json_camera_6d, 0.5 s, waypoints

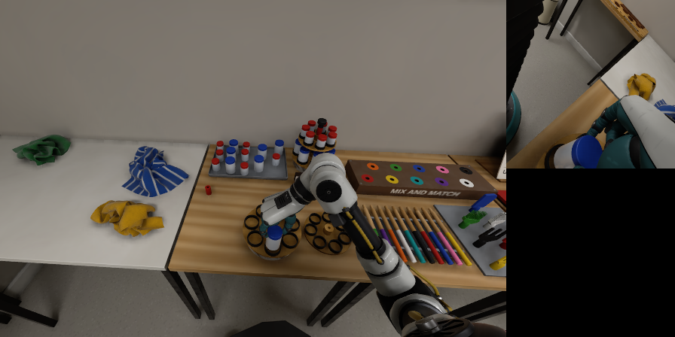R 58 173 559, -2 73 68, -98 13 -16, 23, tips 15 20 125, 15 70 125, 7 45 63, -10 42 56, -22 42 51. Base. Head -20 39. Camera 642, 2 -73 -68
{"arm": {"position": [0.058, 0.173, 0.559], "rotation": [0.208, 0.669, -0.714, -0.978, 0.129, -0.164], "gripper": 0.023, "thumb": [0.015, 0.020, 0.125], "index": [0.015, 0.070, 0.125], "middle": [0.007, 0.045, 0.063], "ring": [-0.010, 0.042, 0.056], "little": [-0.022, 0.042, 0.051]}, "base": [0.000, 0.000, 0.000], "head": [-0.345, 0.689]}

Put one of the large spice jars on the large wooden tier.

{"arm": {"position": [0.057, 0.187, 0.566], "rotation": [0.209, 0.681, -0.702, -0.978, 0.140, -0.154], "gripper": 0.007, "thumb": [0.016, 0.032, 0.123], "index": [0.016, 0.060, 0.123], "middle": [0.007, 0.045, 0.063], "ring": [-0.010, 0.042, 0.057], "little": [-0.022, 0.042, 0.051]}, "base": [0.000, 0.000, 0.000], "head": [-0.345, 0.689]}
